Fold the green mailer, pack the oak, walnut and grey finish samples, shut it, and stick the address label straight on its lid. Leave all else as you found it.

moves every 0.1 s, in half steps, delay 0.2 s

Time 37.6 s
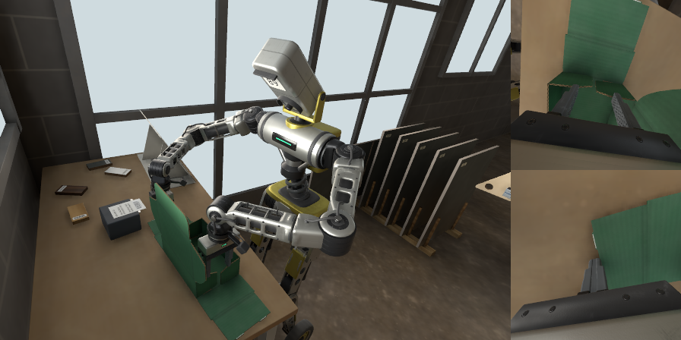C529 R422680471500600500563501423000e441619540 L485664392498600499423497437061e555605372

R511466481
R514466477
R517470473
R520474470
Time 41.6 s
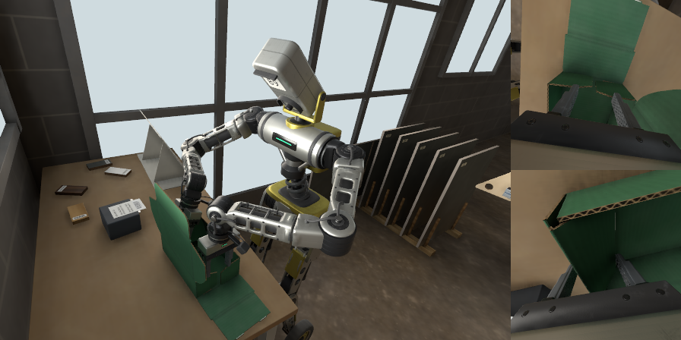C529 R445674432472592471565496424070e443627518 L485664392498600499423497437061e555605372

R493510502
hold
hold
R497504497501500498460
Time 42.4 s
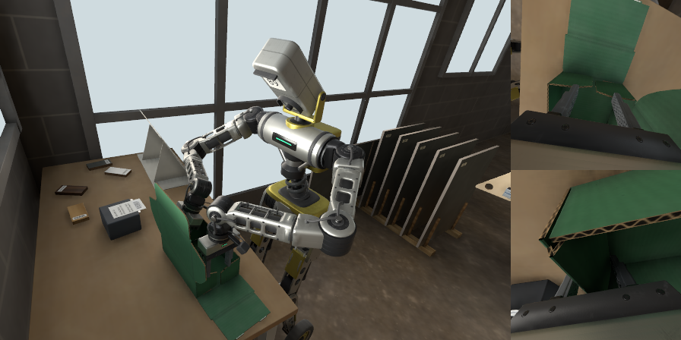C529 R443677433462589474564505423038e444628516 L485664392498600499423497437061e555605372

hold
R497506500506502502500
hold
hold
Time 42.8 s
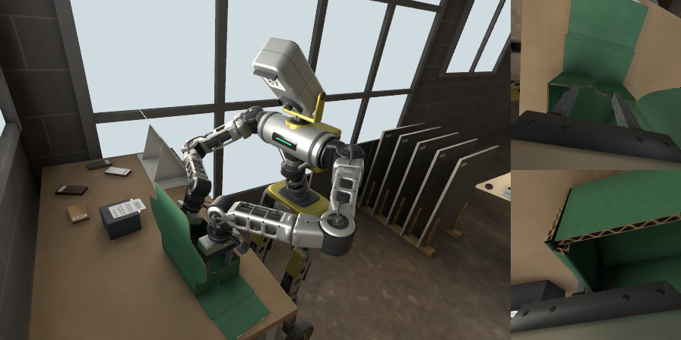C529 R443677433463589473564503423009e444628517 L485664392498600499423497437061e555605372

hold
R497508500
R497510500
R497512500
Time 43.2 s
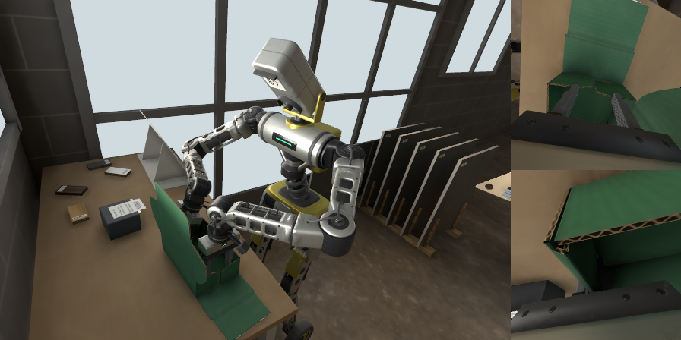C529 R443677433463589473564503423009e444628517 L485664392498600499423497437061e555605372

R497514500
R497516500
hold
hold
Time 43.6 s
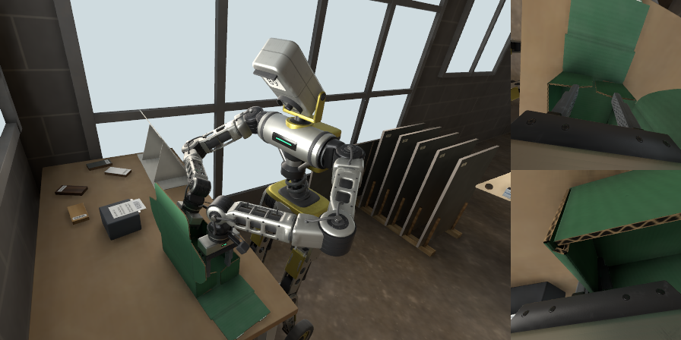C529 R443677433464589472564502423009e444628518 L485664392498600499423497437061e555605372

R498522499509502505508
R500528497
R501532498507502504508e504506485
R503536497506502502508e505506488
R503538497
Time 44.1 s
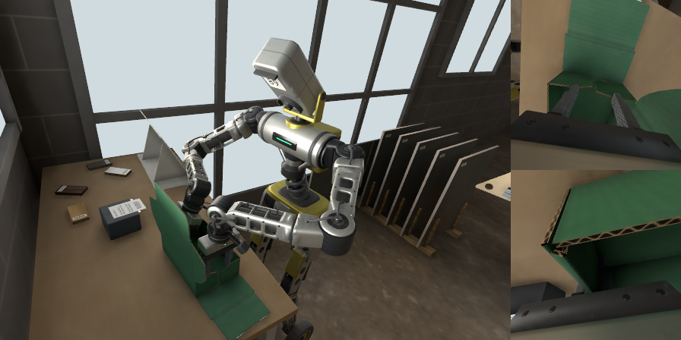C529 R443678433463589473564503423010e444628517 L485664392498600499423497437061e555605372

R504538495505500504508
R504538495
hold
hold
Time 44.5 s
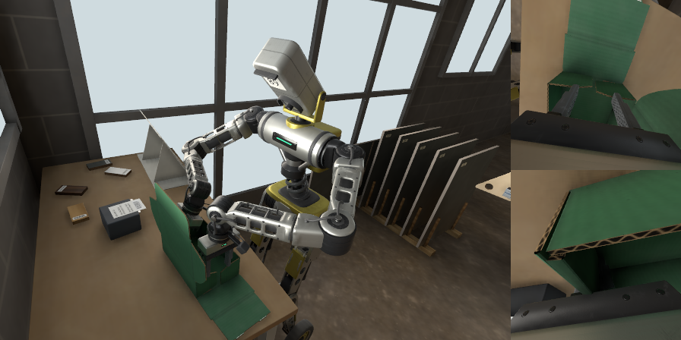C529 R443679433463589474563504423011e444628516 L485664392498600499423497437061e555605372

hold
R501524496501500506490 L515498489501490496460
R497514497 L527468473503474497460
R497512497 L538460451503444500460
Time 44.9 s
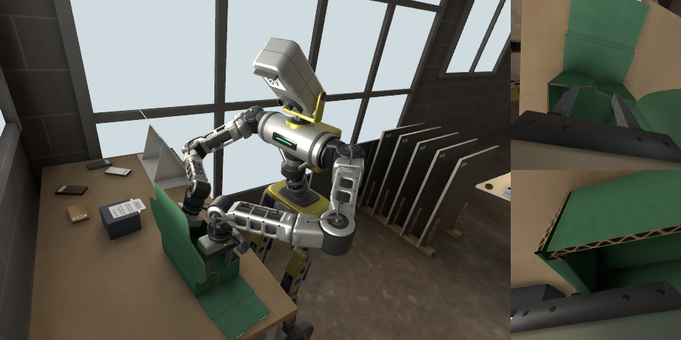C529 R443679433464590475563504423011e444628516 L485664392498600499423497437061e555605372

L551474436501416498479
L557488428501406498500
L558492426500404500500
L558494426500404500500e566486490
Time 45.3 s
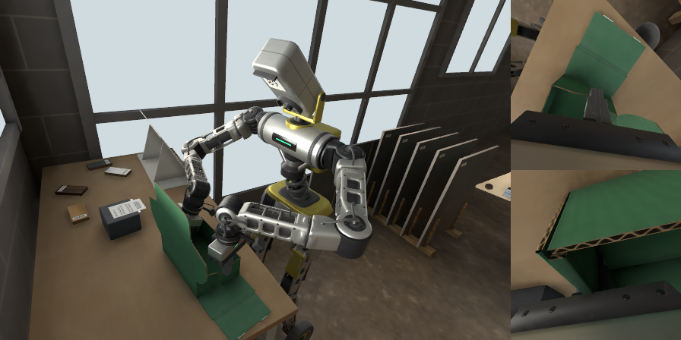C529 R443679433465590474564502423009e444628517 L493658383500600500453499412000e564603368

L557496428500404500500
L554502428501406498500
L552520434501412498500
L534558456500442500500
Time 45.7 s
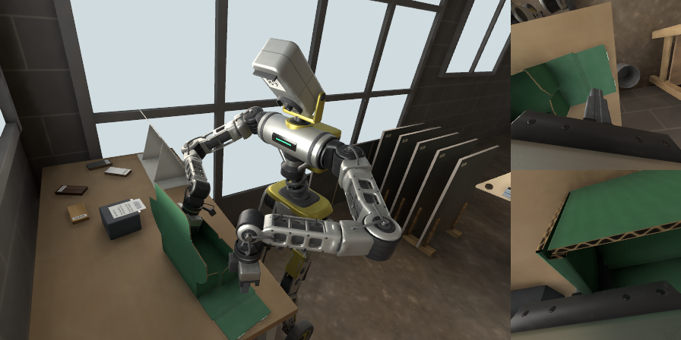C529 R443679433465590474564502423009e444628517 L506656368499600499523500403000e579600366

L514592480500474500500
L502592494
L498572499
L500540500
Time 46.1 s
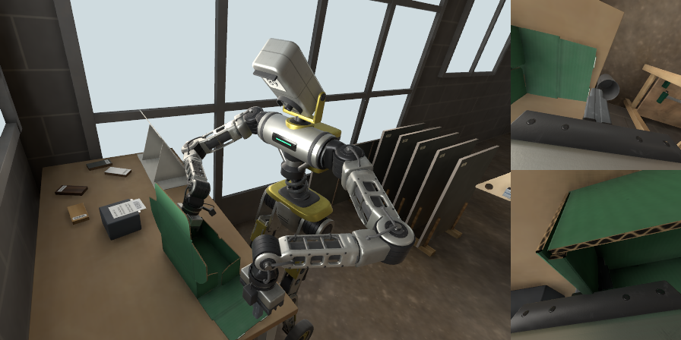C529 R443679433465590473564502423009e444628517 L514667358500600500563500422000e585604367

L500514500
hold
hold
L503516500500498500500
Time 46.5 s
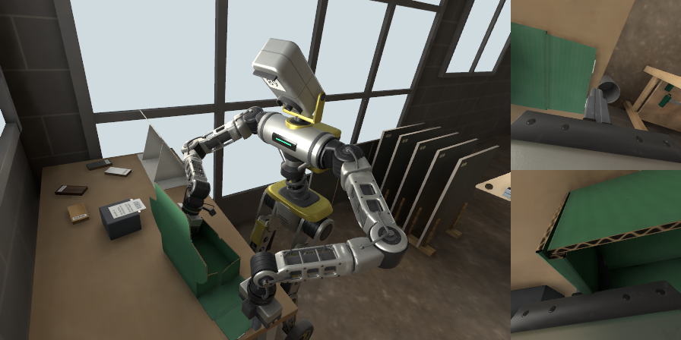C529 R443679433465590473564502423009e444628517 L514677358500600500563500422000e584608368

L506530502
L504530501500498500500
L500520500
L495512506
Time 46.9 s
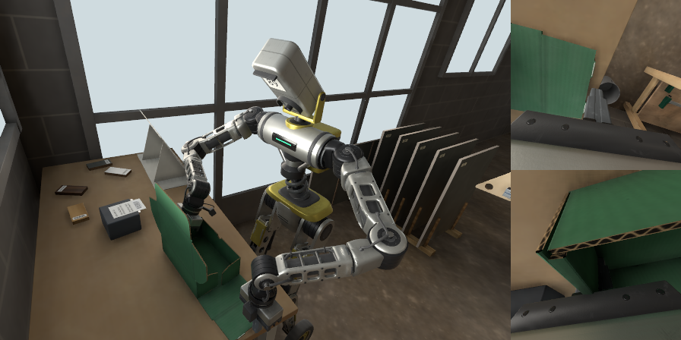C529 R443679433465590473564502423009e444628517 L515680358500600500564500423000e585609368

L491506511e488496498
L490502510
L492500506
L493494505
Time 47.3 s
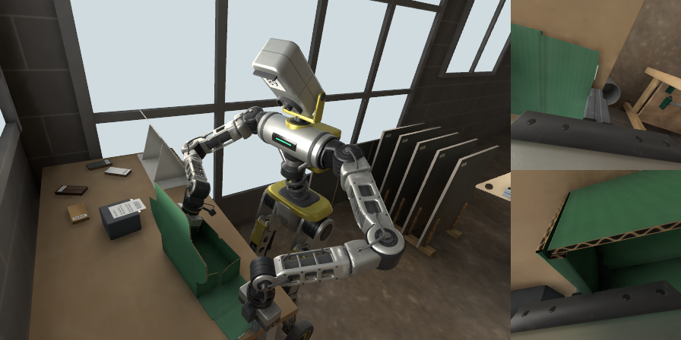C529 R443679433465590473564502423009e444628517 L514682360500600500564500423000e584610368

L493488505
L493478505
L494472508
L491468511
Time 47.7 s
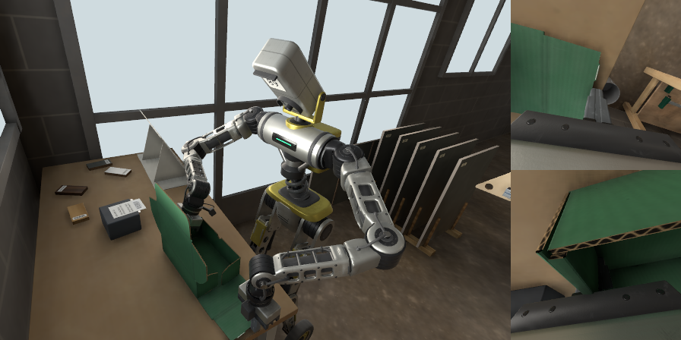C529 R443679433465590473564502423009e444628517 L514680360501600499564499423000e583609368

L488466511
L484466516
L482466519
L478468523
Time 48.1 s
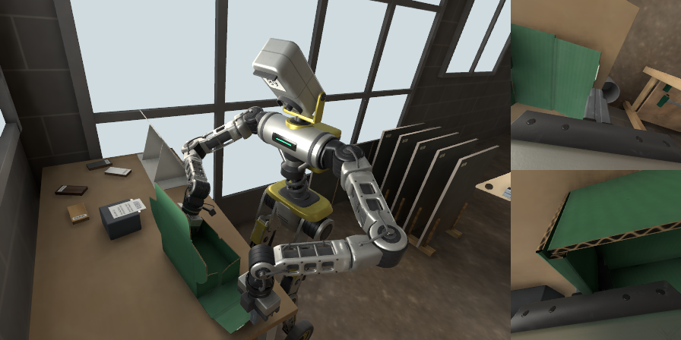C529 R443679433465590473564502423009e444628517 L513673361501600499564499423000e584607368

L475472526
L474478528
L474482528
L472494531506500505500
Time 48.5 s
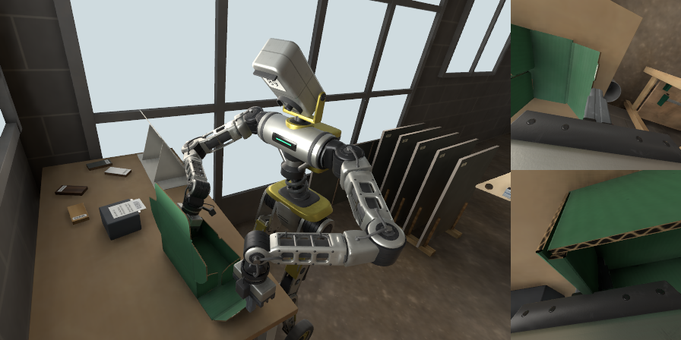C529 R443679433465590473564502423009e444628517 L509667365501600500564499423000e581605367

L472506531512500510500
L473516532520500517500
L476524529525500520500
L485536518523500519500
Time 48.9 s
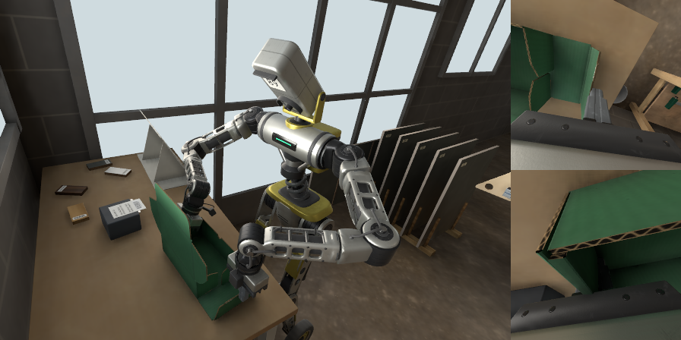C529 R443679433465590473564502423009e444628517 L504666371496600505564507423000e578606367

L491538508520500517500
L492514506514500511500
L488482511509500508500
L483464520508500506500
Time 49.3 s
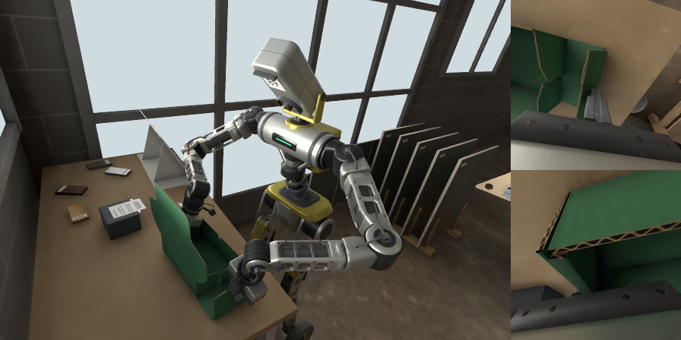C529 R443679433465590473564502423009e444628517 L501672375483596521562527426000e582610368

L481460523508500506500e495486496
L486474517
hold
hold
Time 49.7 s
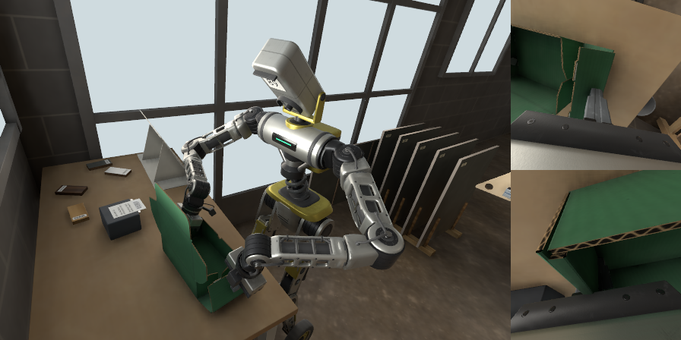C529 R443679433465590473564502423009e444628517 L498665379478594526560534428000e582609368

hold
L495502503509500508540
L488502511518500515540
L477498525522500518540
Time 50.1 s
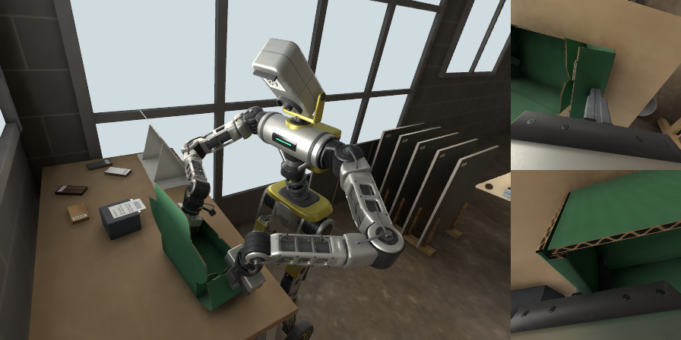C529 R443679433465590473564502423009e444628517 L498664379477594527560535428000e582608368

L465494539521500515533
L459494546515500510500
L459498546506500505500
L459502544495500503500
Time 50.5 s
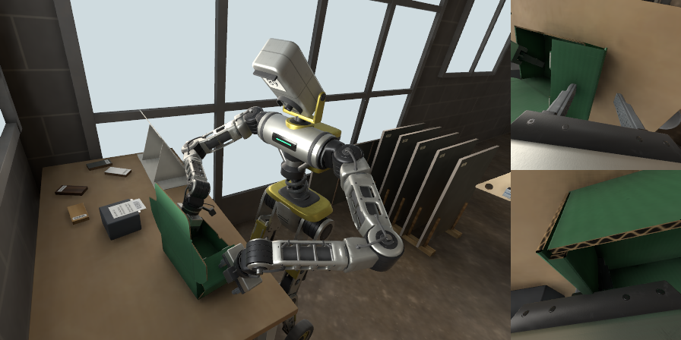C529 R443679433465590473564502423009e444628517 L492663386467585540555552435070e583611369

L461504535483498502500
L467510522473498498500
L474518510467498496500
L483526499464496496500
